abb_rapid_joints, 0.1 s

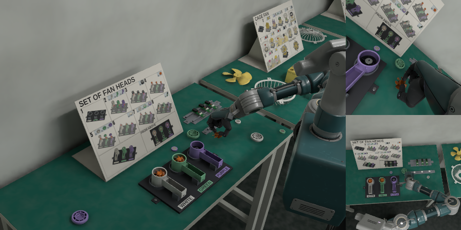R joints 98 99 -120 132 36 -57 72, 389 -365 58, 1 0 -100, 94 -34 1, 4, tips 18 31 106, 18 57 108, 7 44 67, -10 41 60, -21 40 54. Torso joints 660. Base. Camera 150 927 1035, 26 -78 -57, -93 -36 7
MoveAbsJ [97.7,99.0,-120.4,132.5,36.2,-57.4,71.8], vmax, fine, tool0;
g_MoveTo 4.1;
Set_thumb [17.7,31.4,106.4];
Set_index [18.4,57.4,108.0];
Set_middle [6.6,43.6,67.3];
Set_ring [-9.5,40.8,60.3];
Set_little [-21.2,40.2,54.4];
Set_torso [660.4];
Set_base [0.0,0.0,0.0];

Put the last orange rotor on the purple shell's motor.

MoveAbsJ [98.9,90.9,-117.6,135.4,38.8,-65.5,78.3], vmax, fine, tool0;
g_MoveTo 2.0;
Set_thumb [17.9,32.6,105.5];
Set_index [18.4,55.0,106.9];
Set_middle [6.6,43.6,67.2];
Set_ring [-9.6,41.1,60.3];
Set_little [-20.9,39.7,54.7];
Set_base [0.1,0.1,0.0];
